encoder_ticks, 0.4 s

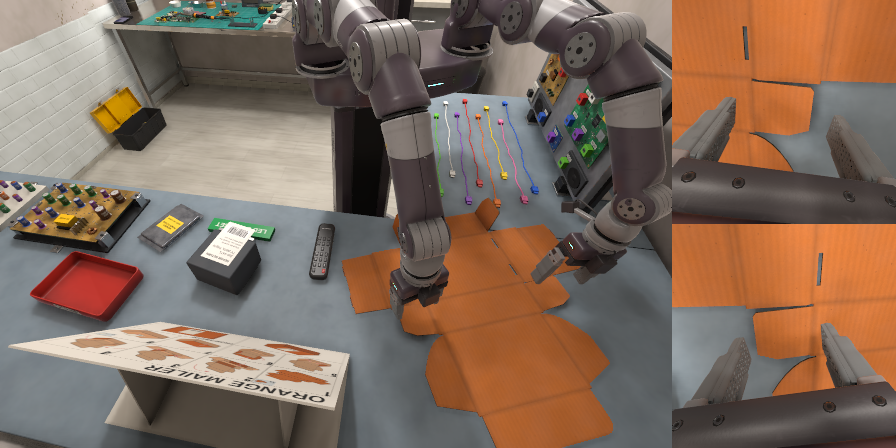R joints -6 76 7 59 11 37 -10, 572 -112 60, 1 11 -99, -13 99 11, 73. L joints 6 87 -7 58 9 44 -23, 585 224 56, -2 -11 -99, 18 98 -11, 94. Torso joints 791. Base. Camera 837 -334 659, -65 14 -75, 23 97 -2
1982,2913,2132,2716,2169,2467,1935,73,2121,3038,1963,2710,2150,2549,1784,94,791,0,0,2048

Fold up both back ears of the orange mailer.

1997,2915,2144,2704,2118,2466,1595,9,2134,3042,1973,2693,2110,2545,1437,54,791,0,0,2048
